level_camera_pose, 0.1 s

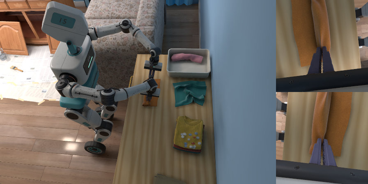R -88 1458 1030, -15 96 25, 97 19 -14, 6. L -70 1459 1202, -22 96 -20, -97 -19 14, 5. Base. Camera 1493, -9 79 60, 99 11 0
R478865508485596525597519486006 L483865551478596480403481514005 B500500500

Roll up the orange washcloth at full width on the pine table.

R479865507492597523598512486004 L483866551485597479402488514005
